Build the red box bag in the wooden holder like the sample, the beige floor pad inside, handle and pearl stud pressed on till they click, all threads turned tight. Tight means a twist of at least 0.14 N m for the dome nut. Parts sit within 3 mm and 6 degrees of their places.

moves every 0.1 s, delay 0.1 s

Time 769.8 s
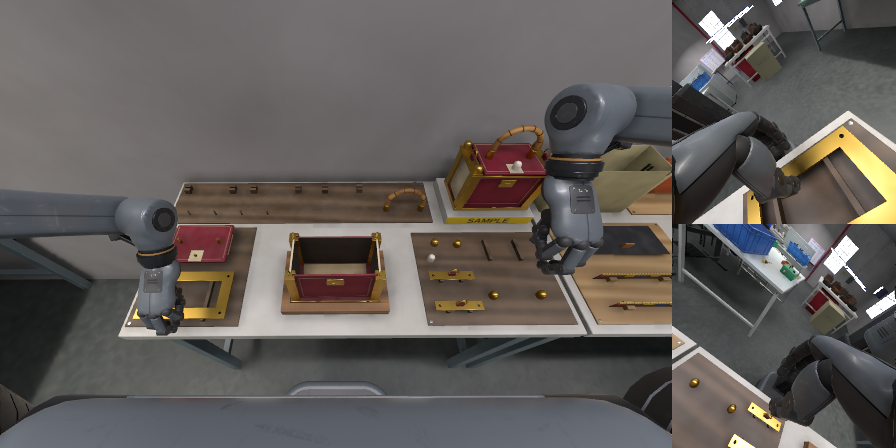C554 R592602313500600501502501400032t517522623i526571625m506571624r487540567e619519268 L412647301500600500499500600040t517481624i526425625m506425625r487460566e382536279 E500555

R501513500e500504504
hold
hold
hold
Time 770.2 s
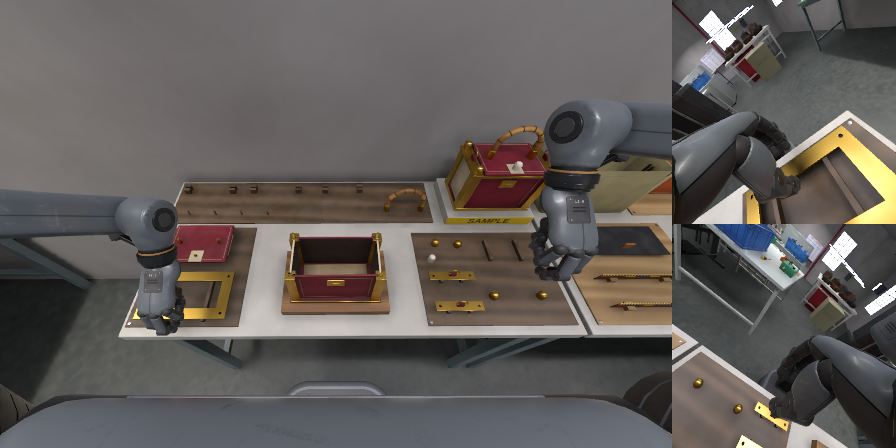C554 R593607313500600501501501400032t517522623i526571625m506571624r487540567e620521268 L412647301500600500499500600040t517481624i526425625m506425625r487460566e382536278 E500555

hold
hold
L500506501
L500512501500501500500
L500514500
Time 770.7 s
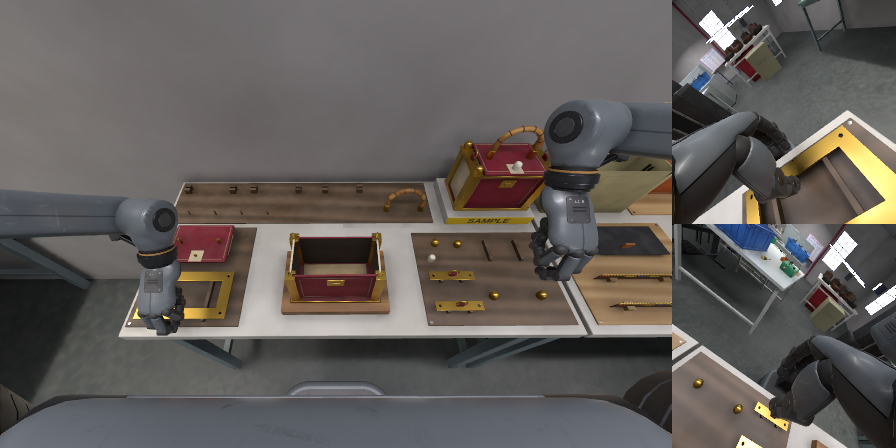C554 R593607313500600501501501400032t517522623i526571625m506571624r487540567e620521268 L412648301500600500499500600040t517481624i526425625m506425625r487460566e382537279 E500555

L500512500
L501507500
hold
L500500500
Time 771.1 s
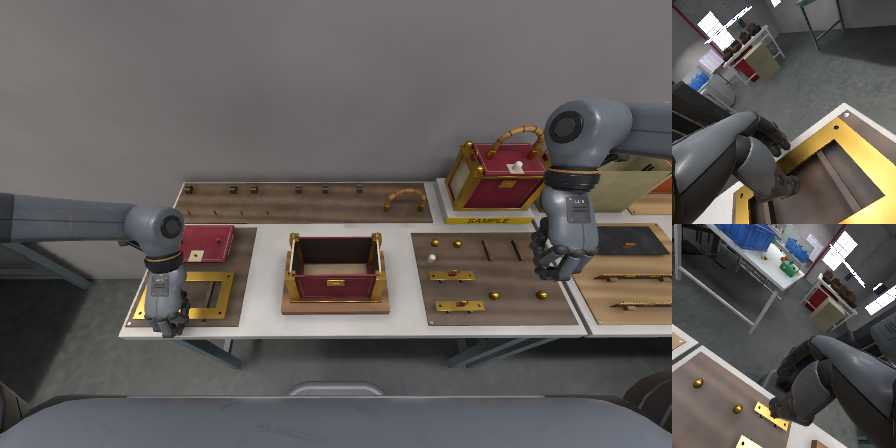C554 R593607313500600501501501400032t517522623i526571625m506571624r487540567e620521268 L412653301500600500500500600040t517481624i526425625m506425625r487460566e383540281 E500555

hold
Lt500496500i500504500m500503500
Lt500494500i499506500m500505500
Li499506500m500505500
Lt500495500i499506500m500505500
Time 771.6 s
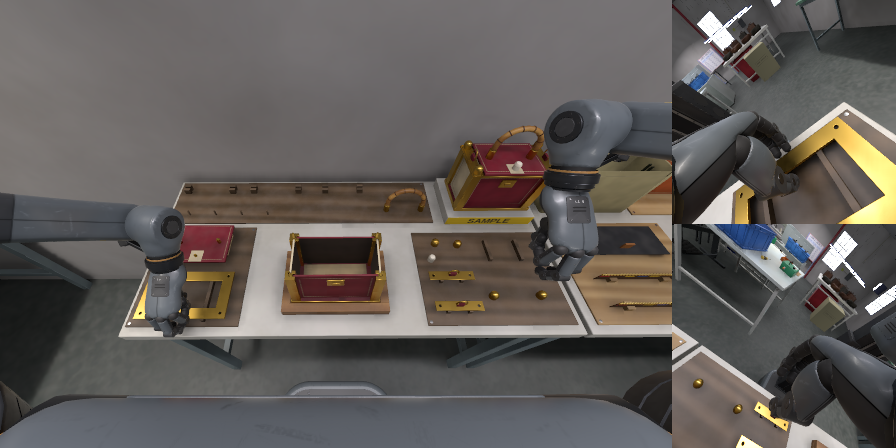C554 R593607313500600501501501400032t517522623i526571625m506571624r487540567e620521268 L412653301500600500500500600032t517477624i526429625m506428625r487460566e383540281 E500555

Lt500496500i499506500m500505500
Lt500496500i499506500m500505500
Lt500496500i499507500m500505500
Lt500501500i500501499m500505500
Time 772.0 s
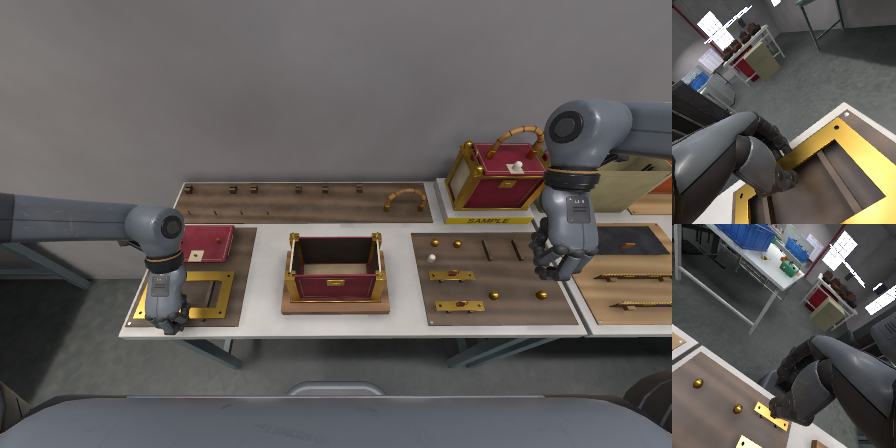C554 R593607313500600501501501400032t517522623i526571625m506571624r487540567e620521268 L412653301500600500500500600022t517473624i525435625m506434625r487460566e383540281 E500555

Lt500499500i500503499m500501500
Lt501488497i499507498m500503498r500500499
Lt502477493i499512497m500507496r500500497
Lt503472490i499514495m500511495
Li499515495r500500497
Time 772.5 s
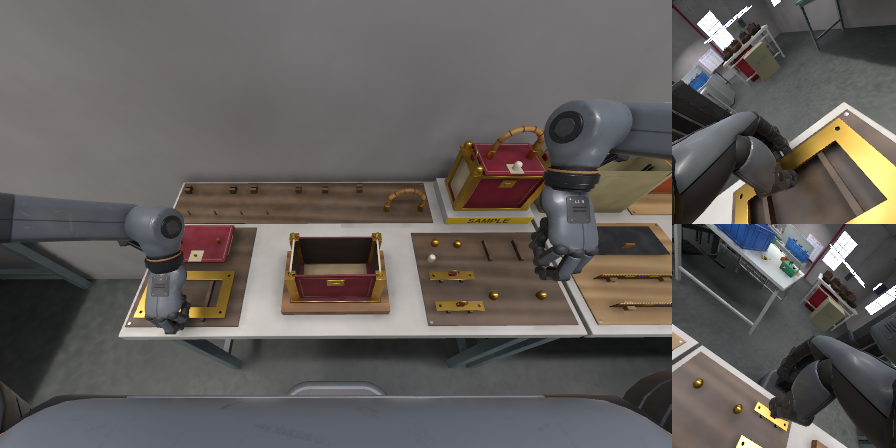C554 R593607313500600501501501400032t517522623i526571625m506571624r487540567e620521268 L412653301500600500500500600019t516472624i525437625m506436624r487460565e383540281 E500555

Lr500500497
Lr500500497
Lr500500497
hold
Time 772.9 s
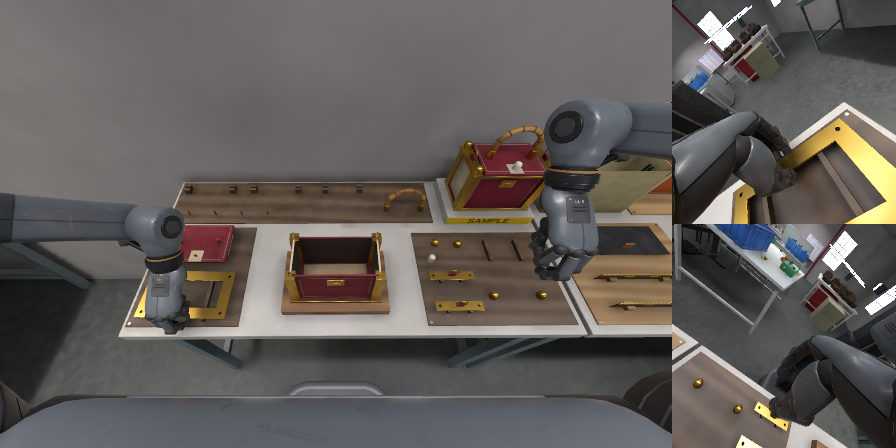C554 R593607313500600501501501400032t517522623i526571625m506571624r487540567e620521268 L412653301500600500500500600018t516472623i525437625m506436624r487460561e383540281 E500555

Lr500499497
L499500500
L499499500499499500500
L499498500t504474491r500499499
L500495500500500500500
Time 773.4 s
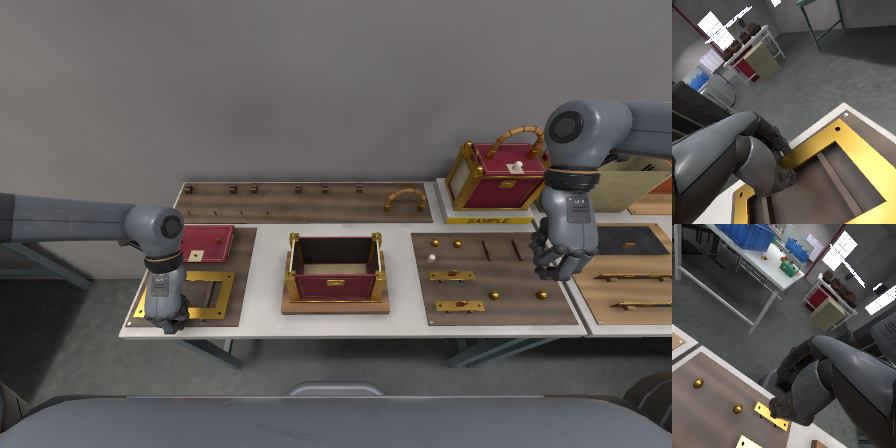C554 R593607313500600501501501400032t517522623i526571625m506571624r487540567e620521268 L412653301500600500500500600018t516471623i525437625m506436624r487459558e383540282 E500555

L500486500
L502477500
L508465500e497481489
L517457501
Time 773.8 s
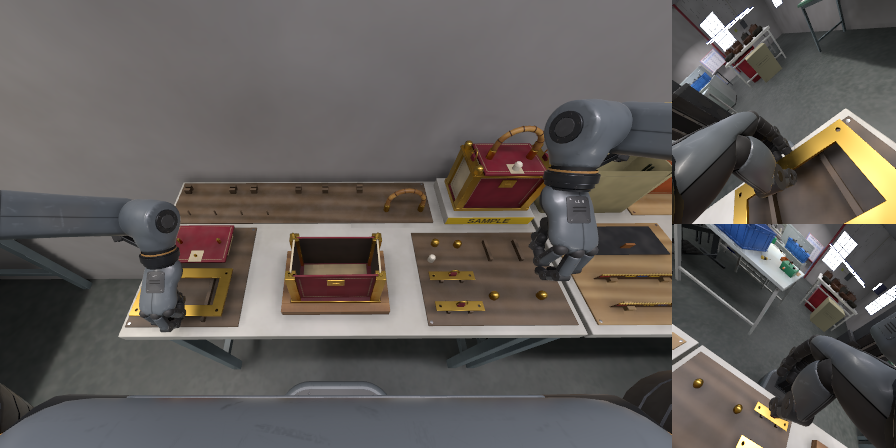C554 R593607313500600501501501400032t517522623i526571625m506571624r487540567e620521268 L412647301500600500500500600018t516472623i525437625m506436624r487458557e382537279 E500555

L530456503
L540460503500500500500
L545463504
L546464504
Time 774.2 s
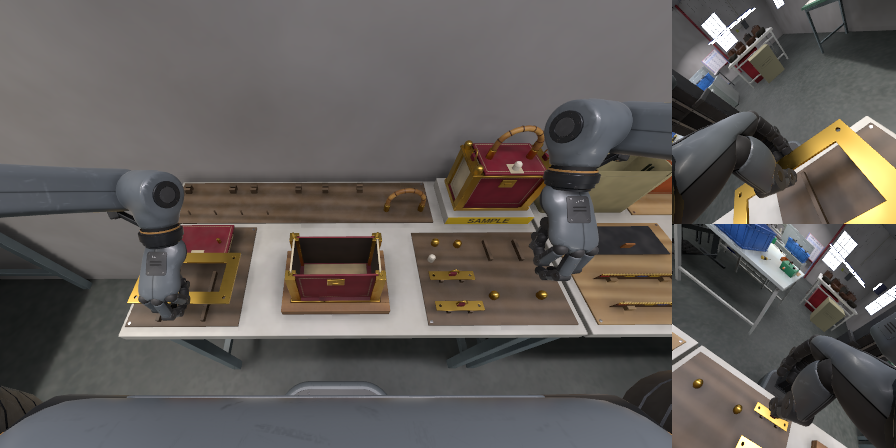C554 R593607313500600501501501400032t517522623i526571625m506571624r487540567e620521268 L424629302500600500500500600018t516472623i525437625m506436624r487458557e382530277 E500555

L547466505
L547469505e516490522
L545477505e518493524
L542487504e520496525
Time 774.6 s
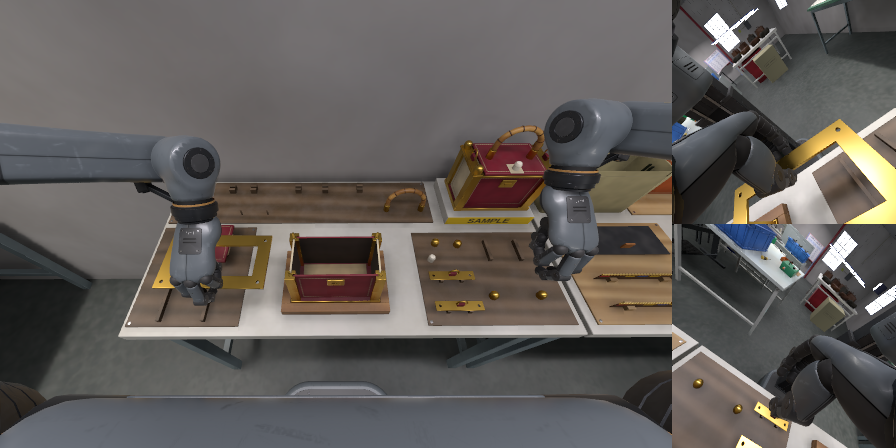C554 R593607313500600501501501400032t517522623i526571625m506571624r487540567e620521268 L444615304499600500500500600018t516472623i525437625m506437624r487458557e388526285 E500555

L538494504
L537497504
L543496504
L551493505
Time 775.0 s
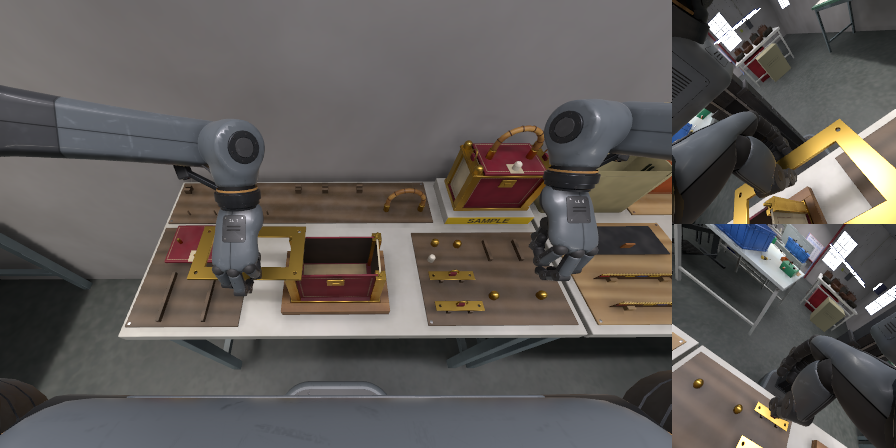C554 R593607313500600501501501400032t517522623i526571625m506571624r487540567e620521268 L461611306499600500500500600018t516472623i525437625m506436624r487458557e397526295 E500555

L556489506
L556488506e542498525
L552491505
L545497505
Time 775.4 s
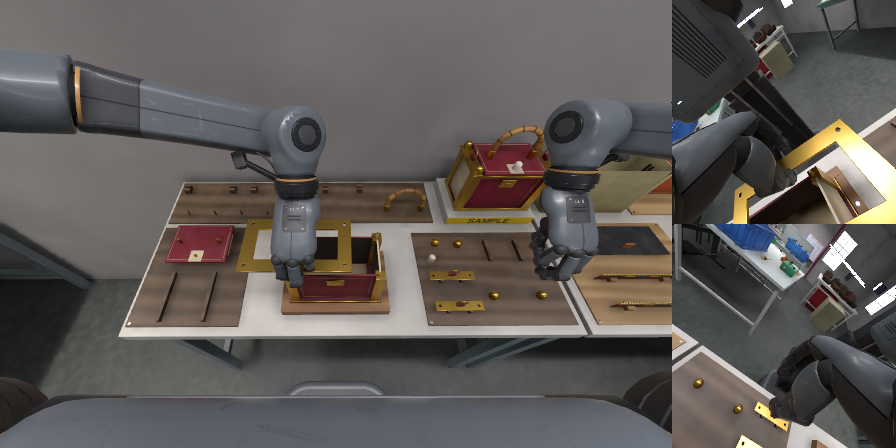C554 R593607313500600501501501400032t517522623i526571625m506571624r487540567e620521268 L484607308499600500500500600018t516472623i525437625m506437624r487458557e414527308 E500555

L532507504501500499500
L518517502
L507521501t505474491r500499499
L501519500
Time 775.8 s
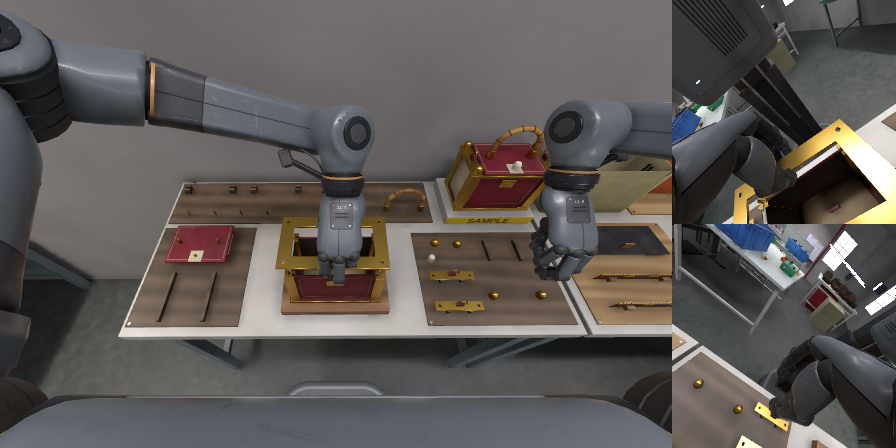C554 R593607313500600501501501400032t517522623i526571625m506571624r487540567e620521268 L499610310499600500500500600018t516472623i525437625m506436624r487458557e426530314 E500555

L499511500
L500504500
hold
hold
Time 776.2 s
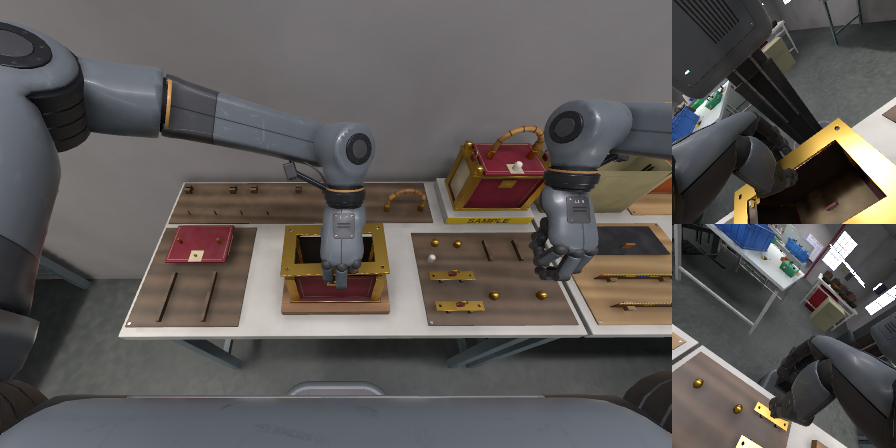C554 R593607313500600501501501400032t517522623i526571625m506571624r487540567e620521268 L500615310500600501500499600018t517472623i525437625m506437624r486457556e428533315 E500555

L500503499501500501500
L500506499501501502500
L501507500
L500506500
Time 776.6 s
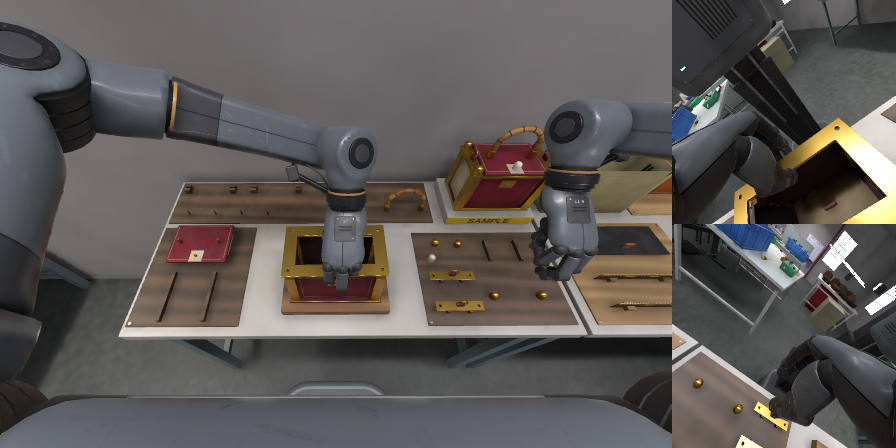C554 R593607313500600501501501400032t517522623i526571625m506571624r487540567e620521268 L500617310498600501501499600018t517472623i525437625m506437624r486457556e429533315 E500555

L500507500
L500507500
L500508500
L499507500
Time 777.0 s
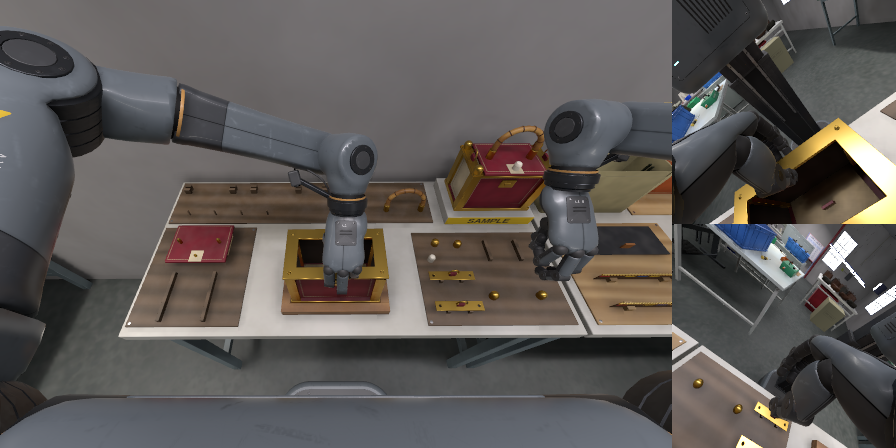C554 R593607313500600501501501400032t517522623i526571625m506571624r487540567e620521268 L500620310498600501501499600018t517472623i525437625m506437624r486457556e430535315 E500555

L499504499
L500501499
hold
hold
R500490500t500499500m500501500 Lt501486496i499508497m500505498
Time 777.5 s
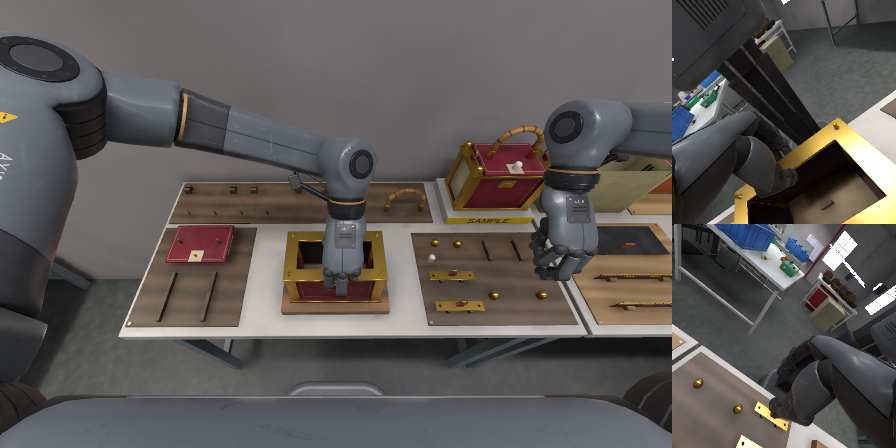C554 R593607313500600501501501400032t517522623i526571625m506571624r487540567e620521268 L500622310498600501501499600018t517472623i525437625m506437624r486457556e430536316 E500555

R499482500t500504500i500498500m500498500r500500499 L500500500500499500500t499500500i500501500m500501500
R491492497t500501500m500499500r500501500 Lt500501500i500499500m500499500
R483512494499501500500t500503500r500501500 L500500500500500500500t500501500i500498500m500498500
R478532493t501510498i500495499m500496499r500500498 Lt501501500i500498500m500498500
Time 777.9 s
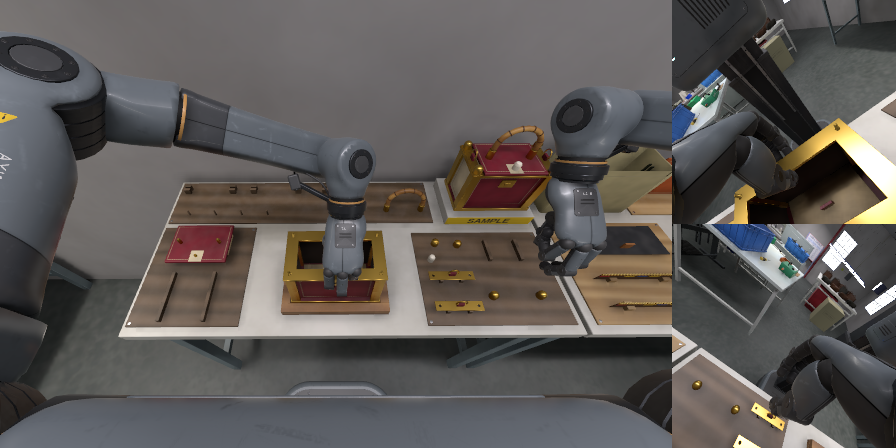C554 R591603312500600502501502400029t517524623i526569625m506570624r487540566e621521267 L500622310498600501500499600022t517474624i525436625m506436624r486457556e430536316 E500555

R475545493t500501500i500499500m500499500r500499500e495513524 Lt501502500i500497500m500497500
R474550493t500506499i500496499m500497499r500500499e493516528 Lt500505500i501493500m500494500r500502504
R475550492t499495502i500503501m500501501r500500501 L500499500t500503500i501494500r500503506
R476547492t500496501r500500501 L499490499i500497500r500502508
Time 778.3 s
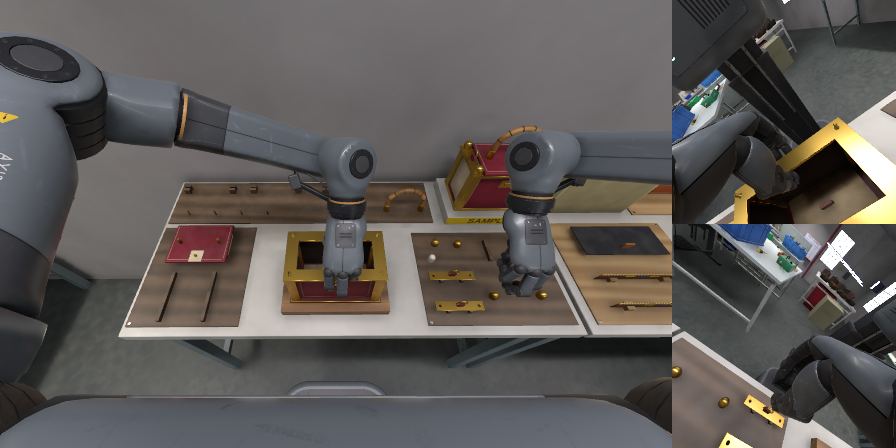C554 R581620309500600500501500400022t517529622i525566624m506568624r487540566e618525276 L500622310498600501500499600028t517476624i525432625m506432624r486458557e430536315 E500555

R478544493t500495501 L498478499
R486535496 L489467500r500500504
R494524498 L476464500
R498512499501499500500 L460473500r500500502e463479482
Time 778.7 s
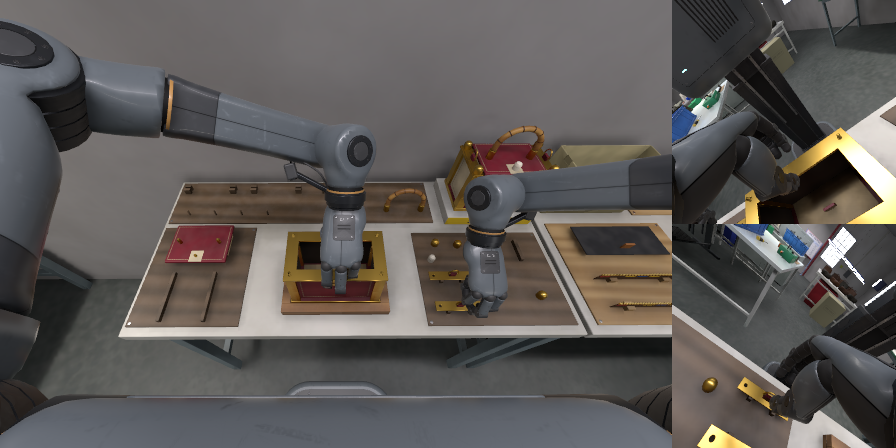C554 R572639307500600500500500400028t517525624i526569625m506569624r487540566e613534288 L498613310498600501500499600033t517478624i526429625m506429624r487460565e427531314 E500555

L447485500e457484477
L441492500e455490473
L440495500500500500500t499500500e456493469
L441495500e459494466
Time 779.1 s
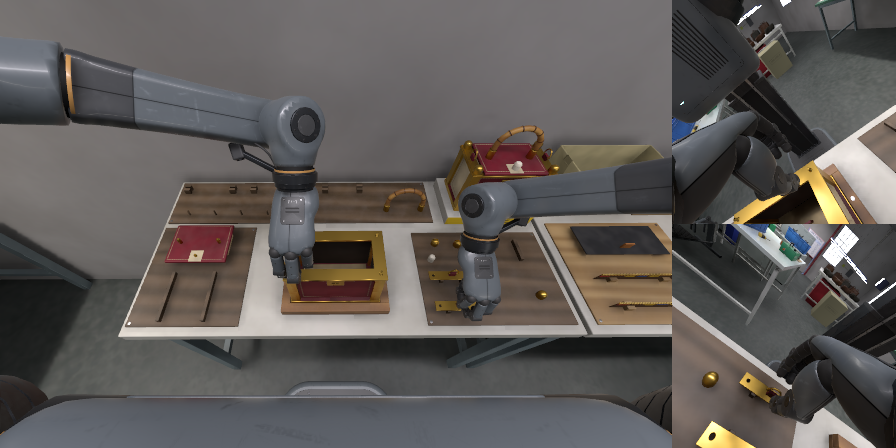C554 R572642307500600501501501400028t517525624i526569625m506569624r487540567e613535289 L478605310498600502500498600033t517478624i526429625m506429624r487460567e409524304 E500555

L441495500e463495464
R500500499 L441495501499500500500e467497463
L440495501e471498462
L440495501
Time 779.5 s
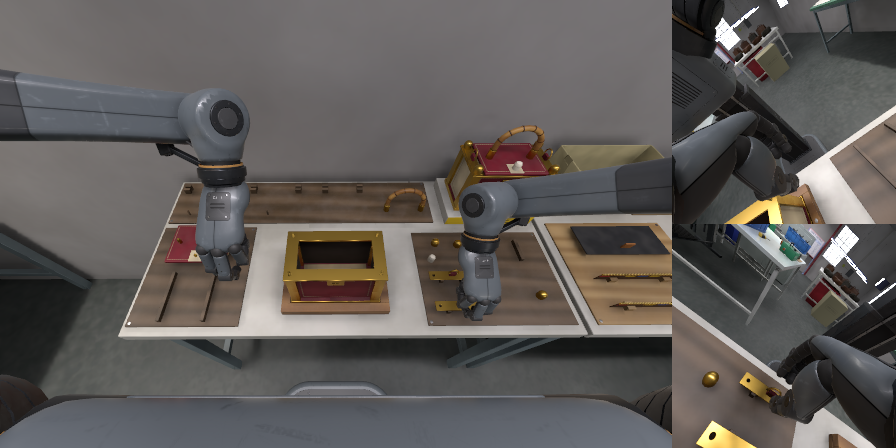C554 R572642307500600501501501400028t517525624i526569625m506569624r487540567e613535289 L452602310500600501500499600033t516478624i526429625m506429624r487460567e392522288 E500555

L440495501
L440495501
L441496501
L446503501
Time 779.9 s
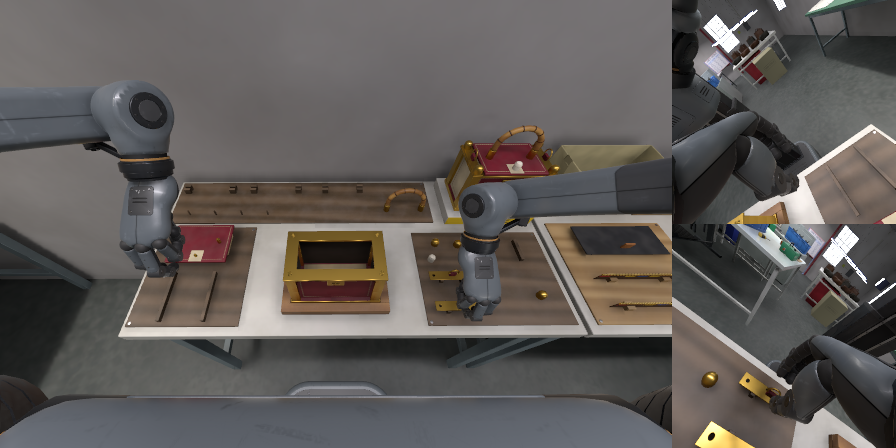C554 R572642306500600501501501400028t517525624i526569625m506569624r487540567e613535289 L427600310500600501500499600033t516478624i526429625m506429624r487460567e382522271 E500555

L454511501
L471518501
L488520501
L498513501500500500500
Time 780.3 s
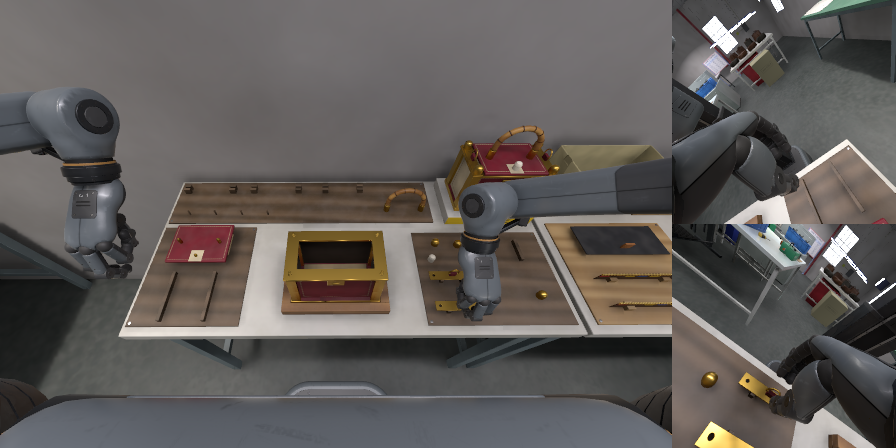C554 R572642307500600501501501400028t517525624i526569625m506569624r487540567e613535289 L408604310500600501500499600033t516478624i526429625m506429624r487460567e379524264 E500555

hold
L500500500
hold
R500501500t500504500i500496500m500497500
